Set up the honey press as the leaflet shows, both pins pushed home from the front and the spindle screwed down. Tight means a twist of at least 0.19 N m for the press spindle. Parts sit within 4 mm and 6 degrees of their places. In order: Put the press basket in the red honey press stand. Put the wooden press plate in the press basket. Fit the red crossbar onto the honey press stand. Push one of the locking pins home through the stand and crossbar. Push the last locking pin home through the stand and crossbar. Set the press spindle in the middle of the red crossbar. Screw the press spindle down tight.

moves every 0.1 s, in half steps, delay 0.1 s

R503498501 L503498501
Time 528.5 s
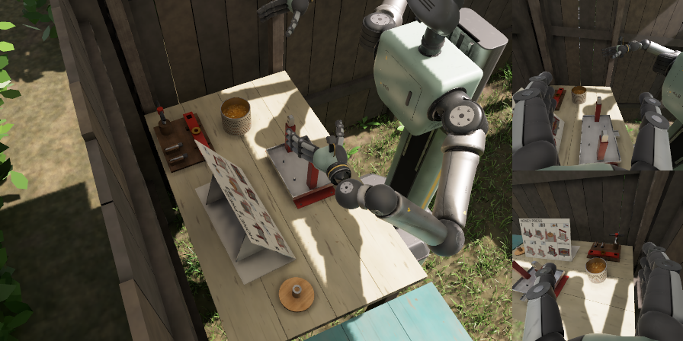C554 R509750599426529440437500578126t500425645i523574647m500574647r477574647e638746654 L533738456470507595595499530126t500576645i523426647m500426647r477426647e619776390

B499505500
B496518500
B493533500
B491544500
B490548500
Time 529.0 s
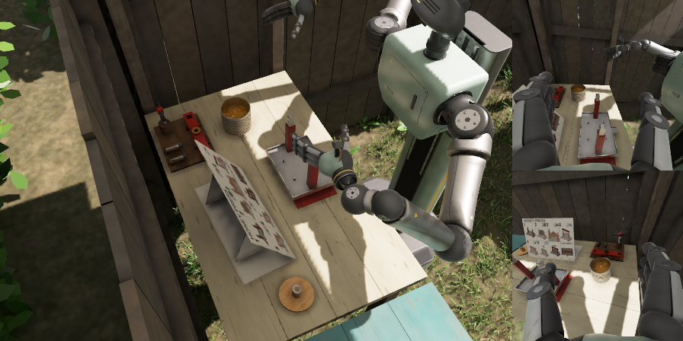C554 R514751592426529439437501578126t500425645i523574647m500574647r477574647e643746648 L538738449470508595595499530126t500576645i523426647m500426647r477426647e623776384

B491543500
B493530500
B497513500
hold
hold
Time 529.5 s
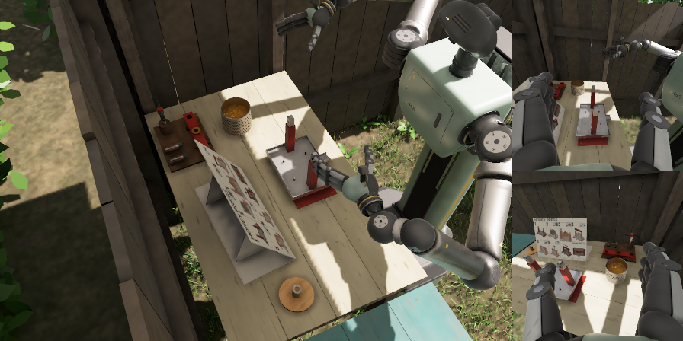C554 R525749576425529440437500578126t500425645i523574647m500574647r477574647e654746632 L549738433470507595595499530126t500576645i523426647m500426647r477426647e634776368

hold
hold
hold
hold
hold
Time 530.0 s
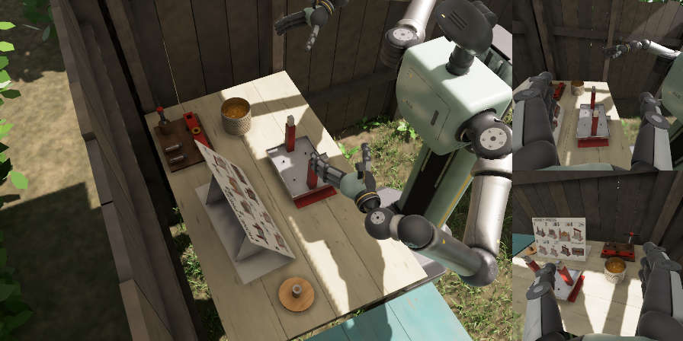C554 R525750578426529440437500578126t500425645i523574647m500574647r477574647e653746633 L548738434470507595595499530126t500576645i523426647m500426647r477426647e634776369

hold
hold
R498500501490504490500
R494504502479508480500
R488508504471510472500
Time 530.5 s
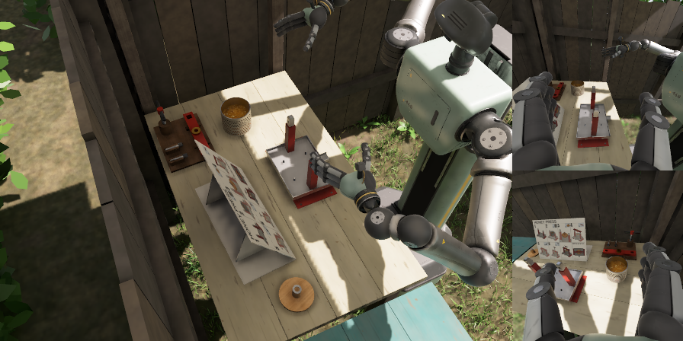C554 R524750578426530440439507579126t500425645i523574647m500574647r477574647e653746633 L548738435470507595595499530126t500576645i523426647m500426647r477426647e634776369

R483510504465514463500
R481514504459518455500
R480516502454520451500
R477518499454522447500e454500517
R475520495455522446500e448496516
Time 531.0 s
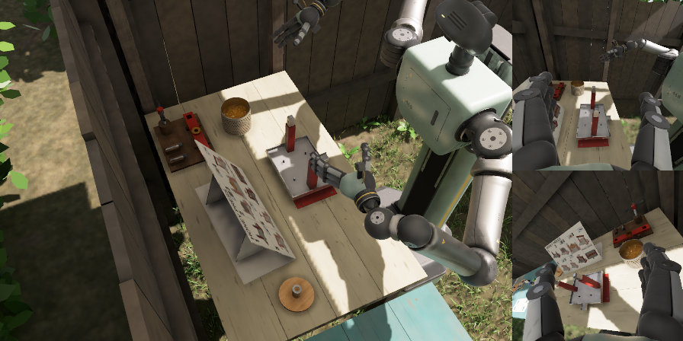C554 R518755579430535438464557574126t500425645i523574647m500574647r477574647e645744636 L548738435470507595595499530126t500576645i523426647m500426647r477426647e634776369

R474520494457524445500e447488515
R474522494460526442500e444484514
R473524489462528441500e440486515
R472526488465528442500e433488512
R470526489469530444500e428492508
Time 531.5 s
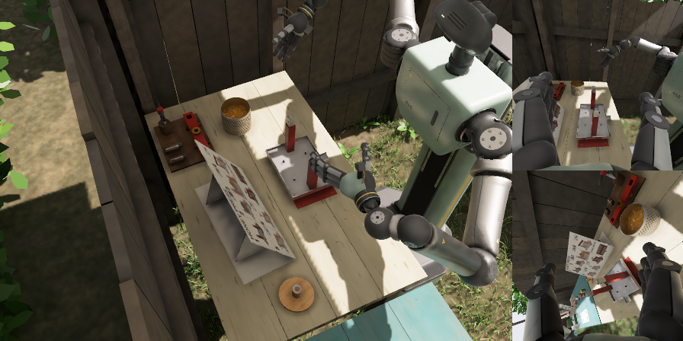C554 R510762576438548438520586546126t500425645i523574647m500574647r477574647e631741640 L548738435470507595595499530126t500576645i523426647m500426647r477426647e634776369

R469530487470532443500
R467532484472536442500
R463534482476540441500
R460536481480542443500
R458538481483544444500
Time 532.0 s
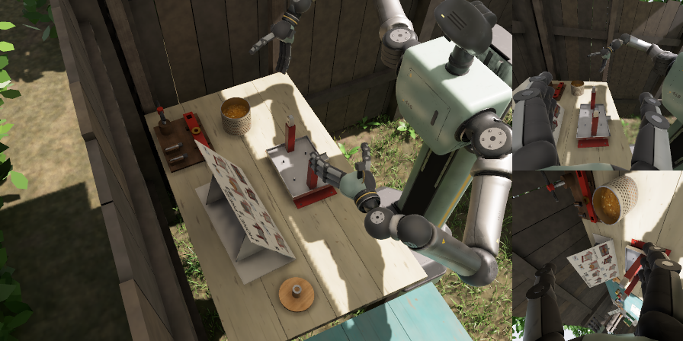C554 R500771572449563442574567508126t500425645i523574647m500574647r477574647e610739642 L548738435470507595595499530126t500576645i523426647m500426647r477426647e634776369

R454540479485548447500
R450544476489550449500
R446546474492554450500
R443548474496558452500
R444548471500560458500
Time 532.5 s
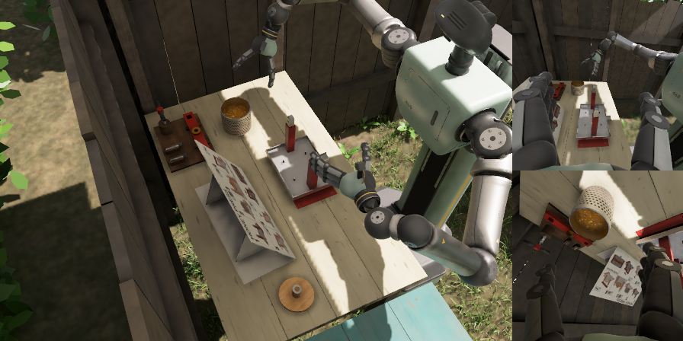C554 R486784567461580455589522461126t500425645i523574647m500574647r477574647e580743636 L548738435470507595595499530126t500576645i523426647m500426647r477426647e634776369

R446548467502564464500e390526432
R454546469504562471500e410502433 Le499496498
R464542472506558477500e429482440 Le499498498
R474530484507546485500e452482455
R488522494506530491500e471490472
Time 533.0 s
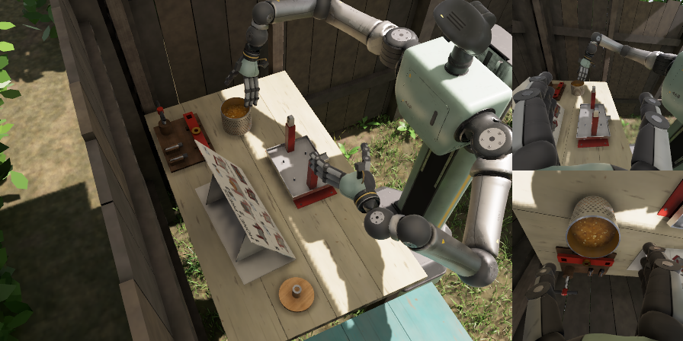C554 R473798559468592477558500419126t500425645i523574647m500574647r477574647e554746619 L548738435470507595595499530126t500576645i523426647m500426647r477426647e634776369

R497512499502516496500e486496487
R500504500e494494492
hold
R502498499500500500500
hold
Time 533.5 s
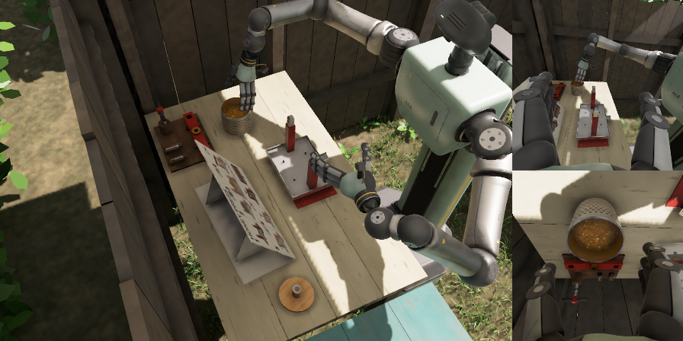C554 R471800559469593482549500413126t500425645i523574647m500574647r477574647e550744615 L548738435470507595595499530126t500576645i523426647m500426647r477426647e634776369

hold
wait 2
R504496499
R506496498
hold
hold
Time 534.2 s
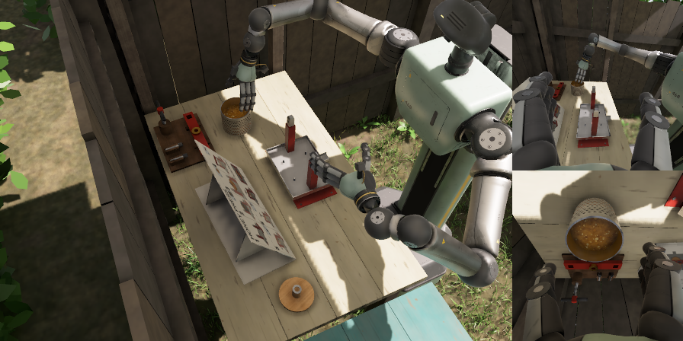C554 R472800559469593482549500413126t500425645i523574647m500574647r477574647e550744615 L548738435470507595595499530126t500576645i523426647m500426647r477426647e634776369

hold
R497516499
R492534498e495498493
R492548498
R496552498
R500550500
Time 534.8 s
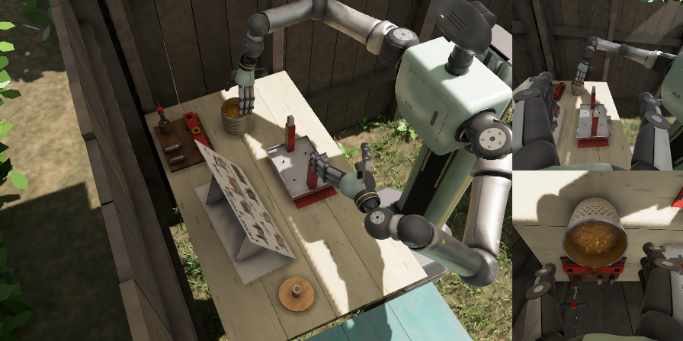C554 R470807558469593482549500413126t500425645i523574647m500574647r477574647e550744615 L548738435470507595595499530126t500576645i523426647m500426647r477426647e634776369

R502536499t500501500i500499500m500499500r500499500
R503526501t500505500i500495500m500495500r500495500
R503518501
R503512501t500504500i500496500m500496500r500496500
Rt500503500i500496500m500496500r500496500
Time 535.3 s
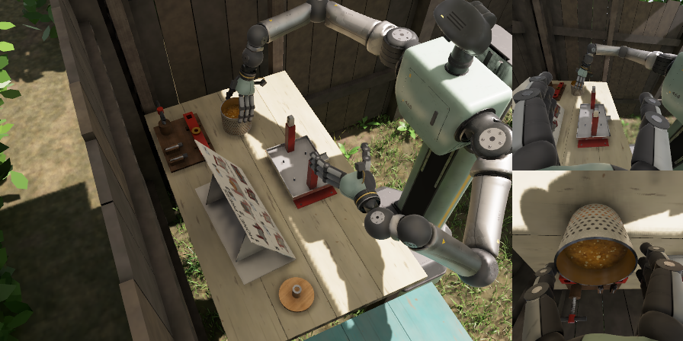C554 R469817558469593482549500413123t500429645i523569647m500569647r477569647e550748615 L548738435470507595595499530126t500576645i523426647m500426647r477426647e634776369

R502500499t500498500i500496500m500496500r500496500
Ri500496500m500496500r500496500
Ri500496500m500496500r500496500
Ri500496500m500501500r500496500
R503498501i500497500r500497500
Ri500496500r500496500
Rr500501500
Rt500502500i500501500
R503498501t500516504i500495501m500493502r500493501
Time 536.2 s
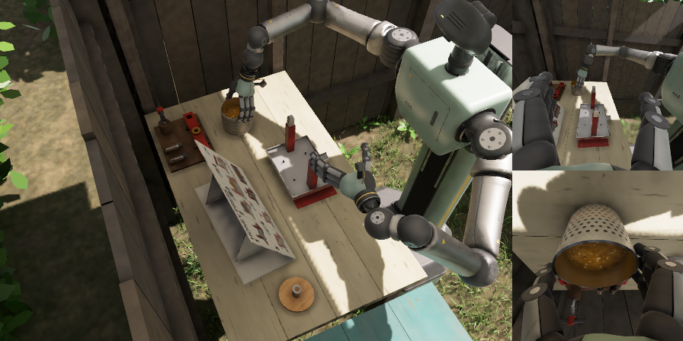C554 R469818558469593482549500413121t500427645i523560647m500566647r477561647e550748615 L548738435470507595595499530126t500576645i523426647m500426647r477426647e634776369

Rt500531505i500486502m500485503r500485502
Rt500541503i500478501m500479502r500478501
Ri500478501m500480502
Rt500538502i500476501m500478502r500476501
Rm500477502
R503496498 L503500498498500501500t500498500i500502500m500502500r500502500
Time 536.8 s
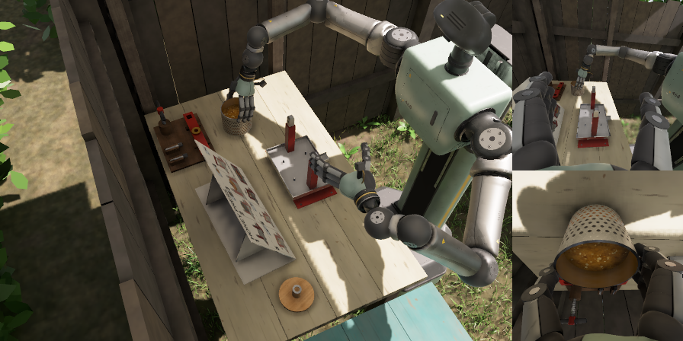C554 R469818559469593482549499413112t500433646i523559647m500564647r477560647e550748616 L548738435470507595595499530126t500576645i523426647m500426647r477426647e634776369

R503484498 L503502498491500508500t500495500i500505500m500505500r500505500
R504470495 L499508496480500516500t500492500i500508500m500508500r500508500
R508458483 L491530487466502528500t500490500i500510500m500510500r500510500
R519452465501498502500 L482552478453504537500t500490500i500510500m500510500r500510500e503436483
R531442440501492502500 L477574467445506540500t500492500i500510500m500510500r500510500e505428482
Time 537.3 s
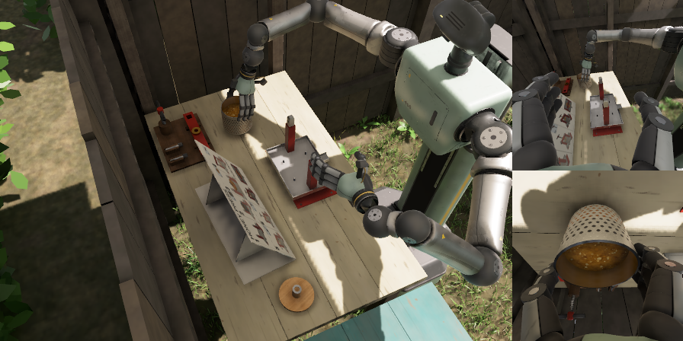C554 R471813556469593482549500413112t500433646i523559647m500563647r477560647e550747615 L546743433469521593594521527111t500566645i523437647m500437647r477437647e634770367

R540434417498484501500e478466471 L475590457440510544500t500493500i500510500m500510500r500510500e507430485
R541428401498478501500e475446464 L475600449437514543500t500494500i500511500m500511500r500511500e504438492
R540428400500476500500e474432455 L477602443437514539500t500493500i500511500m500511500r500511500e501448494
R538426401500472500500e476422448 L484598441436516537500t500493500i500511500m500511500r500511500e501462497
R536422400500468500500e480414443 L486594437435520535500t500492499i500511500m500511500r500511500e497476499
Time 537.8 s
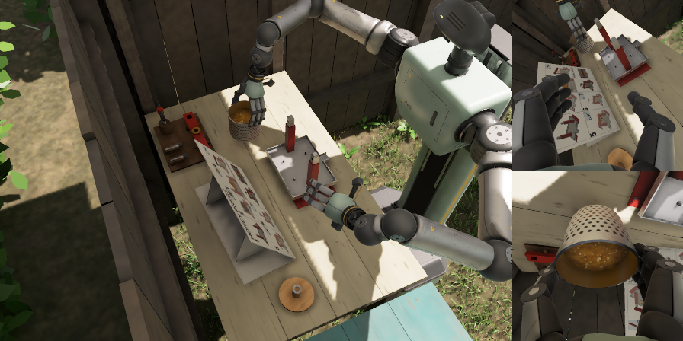C554 R480797532472593477564500423112t500433646i523560647m500564647r477558647e545736608 L538770419463556574579561493085t500556646i523453647m500453647r477453647e637753363

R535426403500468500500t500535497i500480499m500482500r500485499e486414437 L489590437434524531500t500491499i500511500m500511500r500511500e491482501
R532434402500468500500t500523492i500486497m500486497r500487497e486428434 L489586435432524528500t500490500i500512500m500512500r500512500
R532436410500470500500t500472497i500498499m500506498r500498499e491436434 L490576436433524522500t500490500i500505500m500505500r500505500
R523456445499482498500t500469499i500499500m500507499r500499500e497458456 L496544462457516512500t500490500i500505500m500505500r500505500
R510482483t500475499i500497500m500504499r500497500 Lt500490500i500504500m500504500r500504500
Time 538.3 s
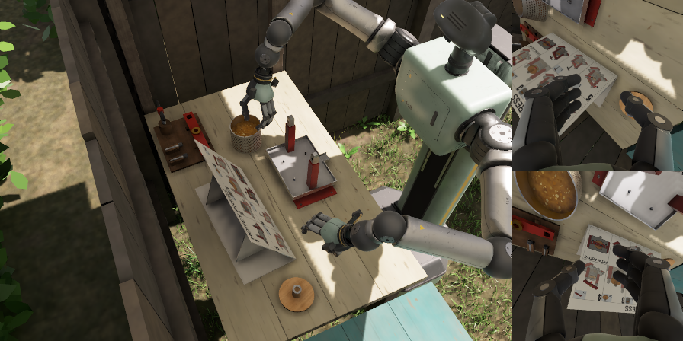C554 R489778505479593470583501445060t500462647i523532647m500540647r477532646e541715592 L534793401458582540555558440059t500544645i523467647m500467647r477467647e637748363

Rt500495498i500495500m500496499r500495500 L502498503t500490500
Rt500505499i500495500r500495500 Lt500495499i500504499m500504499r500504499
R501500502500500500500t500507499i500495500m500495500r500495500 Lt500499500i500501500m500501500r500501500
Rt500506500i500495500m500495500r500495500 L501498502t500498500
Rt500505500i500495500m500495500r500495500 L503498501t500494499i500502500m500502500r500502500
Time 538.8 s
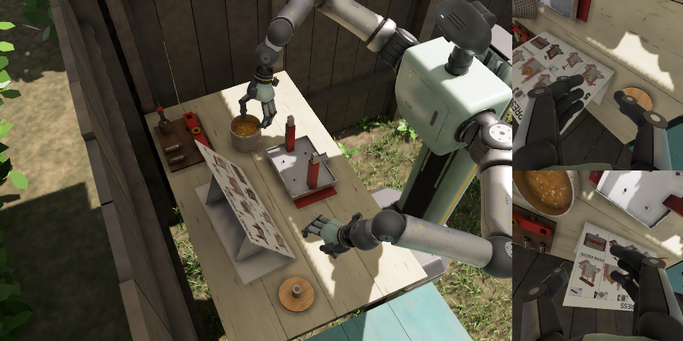C554 R489777505480593470584500445067t500453645i523526647m500538647r477526647e542713590 L534794401458582538554557438046t500535645i523471647m500471647r477471647e636748363

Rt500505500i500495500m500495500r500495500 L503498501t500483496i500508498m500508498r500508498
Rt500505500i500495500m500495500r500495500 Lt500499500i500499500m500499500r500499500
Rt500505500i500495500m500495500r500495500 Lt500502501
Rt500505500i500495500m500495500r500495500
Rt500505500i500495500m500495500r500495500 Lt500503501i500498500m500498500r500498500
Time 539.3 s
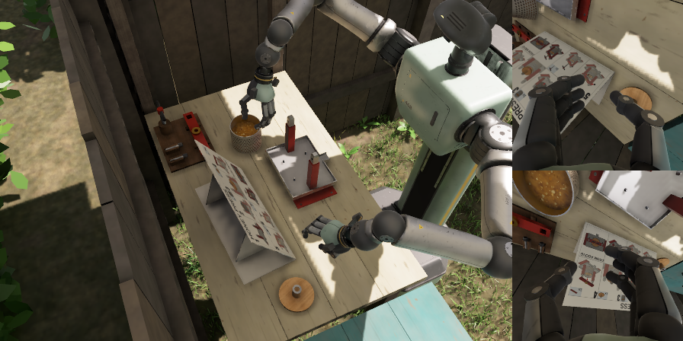C554 R489777505480593470584500445053t500459645i523519647m500530647r477519647e541713590 L534794401458582538554557438040t500529644i523472647m500472647r477472647e636748363

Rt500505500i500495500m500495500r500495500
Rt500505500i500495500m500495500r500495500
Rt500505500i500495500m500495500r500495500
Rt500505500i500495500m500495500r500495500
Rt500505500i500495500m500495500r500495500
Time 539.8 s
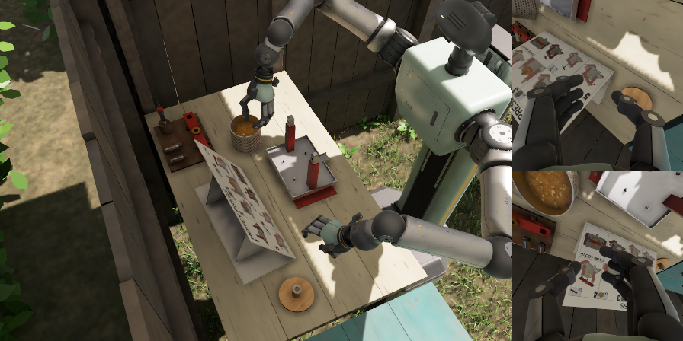C554 R489777505480593470584500445039t500466645i523511647m500523647r477512647e541713590 L534794401458582538554557438043t500531645i523470647m500470647r477470647e636748363

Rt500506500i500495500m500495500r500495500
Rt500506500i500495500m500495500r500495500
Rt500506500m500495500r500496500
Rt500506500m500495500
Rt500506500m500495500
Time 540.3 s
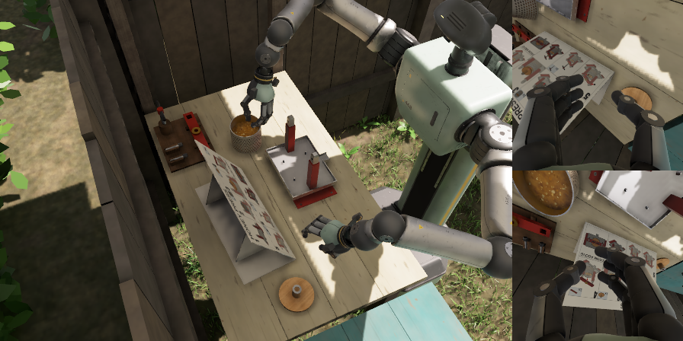C554 R489777505480593470584500445024t500473645i523505647m500516647r477505647e541713590 L534794401458582538554557438043t500531645i523470647m500470647r477470647e636748363

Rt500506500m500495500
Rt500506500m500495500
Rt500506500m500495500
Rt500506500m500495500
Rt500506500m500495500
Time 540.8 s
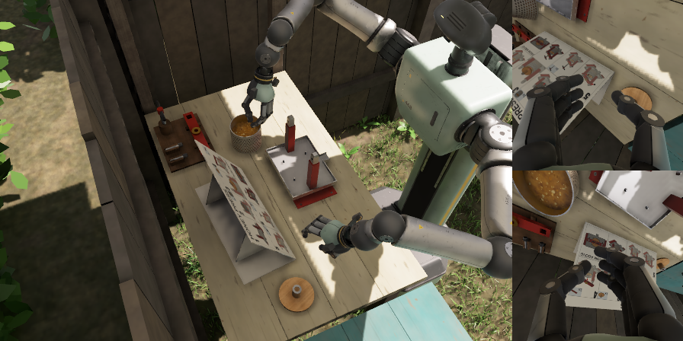C554 R489777505480593470584500445009t500482645i523504647m500509647r477504647e541713590 L534794401458582538554557438043t500531645i523470647m500470647r477470647e636748363

Rt500505500i500502500m500499500r500502500
Rt500500499i500509500m500507500r500509500
Rt500495499i500509499m500509499r500509499
Rt500491500i500509500m500513500r500509500
Rt500489500i500511500m500513500r500511500
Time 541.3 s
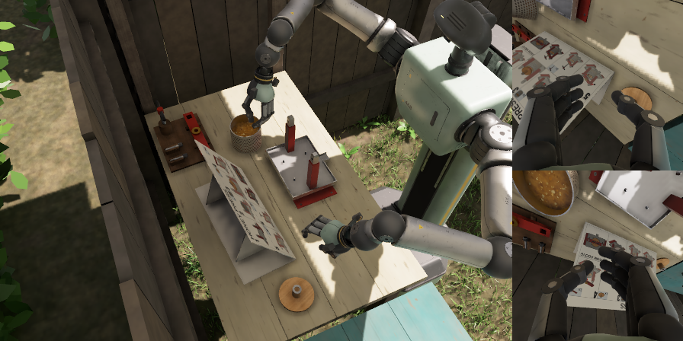C554 R489777505480593470584500445011t500484645i523512646m500512646r477512646e541713590 L534794401458582538554557438043t500531645i523470647m500470647r477470647e636748363

Rt500488500i500512500m500512500r500512500
Rt500488500i500512500m500513500r500512500
Rt500488500i500513500m500513500r500514500
Rt500488500i500515500m500513500r500515500
Rt500488500i500515500m500512500r500515500
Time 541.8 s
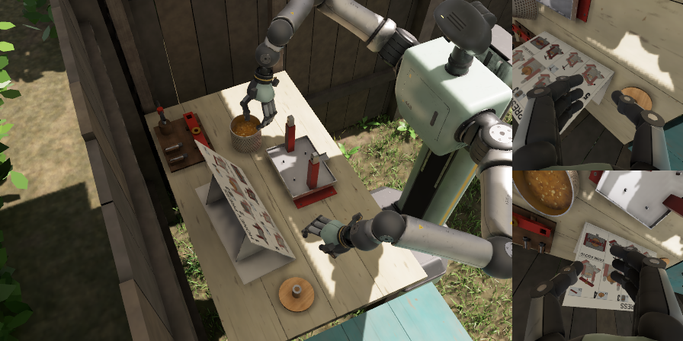C554 R489777505480593470584500445047t500467645i523529646m500532647r477530646e541713590 L534794401458582538554557438043t500531645i523470647m500470647r477470647e636748363

Rt500487500i500514500m500512500r500513500
Rt500487500i500513500m500511500r500512500
Rt500487500i500512500m500511500r500512500
Rt500488500i500512500m500511500r500512500
Rt500488500i500511500m500512500r500512500
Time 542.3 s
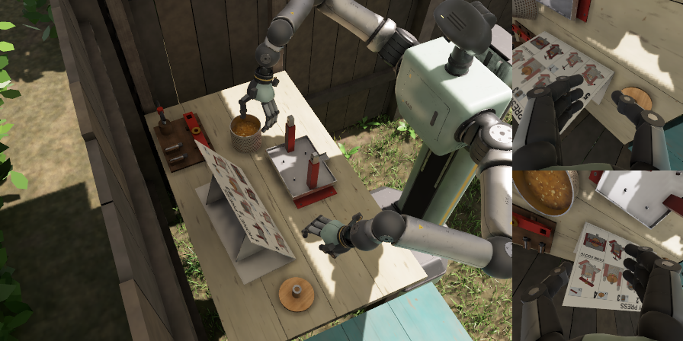C554 R489777505480593470584500445082t500450645i523550647m500549647r477550647e541713590 L534794401458582538554557438043t500531645i523470647m500470647r477470647e636748363

R502500503t500489500i500511500m500511500r500511500
R500506514500502500500t500489500i500511500m500510500r500509500
R496514529500504500500t500486500i500511500m500508500r500507500
R489528551500512500500t500487500m500512500r500512500
R483542570500520500500i500508500m500509500r500509500
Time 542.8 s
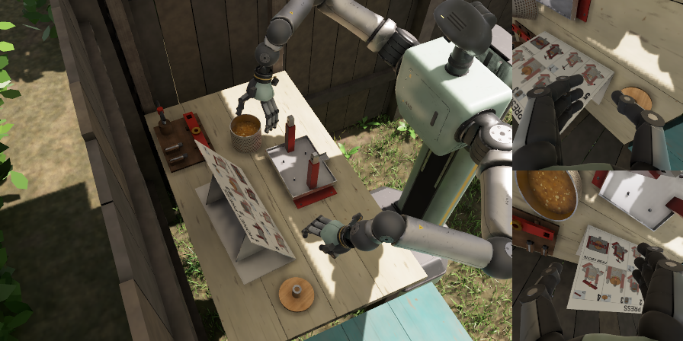C554 R488780509480593470582500443116t500432646i523568647m500566647r477565647e542714593 L534794400458582538554557438043t500531645i523470647m500470647r477470647e636748363

R480552584500528500500t500495500i500504500m500506500r500506500
R478556588500532500500i500503500r500502500
R480560580500526500500e514532539
R482558566500520500500
R488542542501512502500
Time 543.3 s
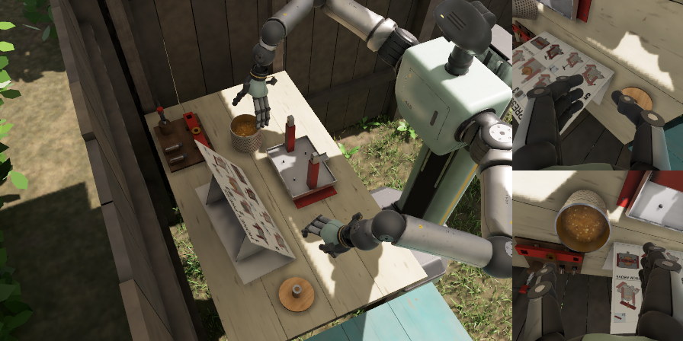C554 R482795531474593476566499425126t500425645i523574647m500574647r477574647e546724605 L534794401458582538554557438043t500531645i523470647m500470647r477470647e636748363

R494530526
R498516511
hold
hold
R503498501
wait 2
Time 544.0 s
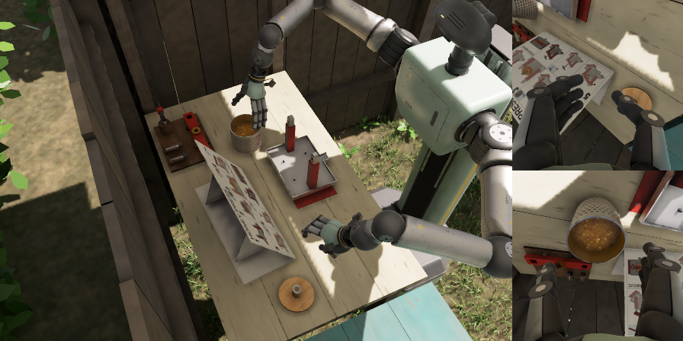C554 R480801536472593478563500422126t500424645i523574647m500574647r477574647e547728609 L534794401458582538554557438043t500531645i523470647m500470647r477470647e636748363

R498514497
R494532495
R495546496
R498552497
R502546499
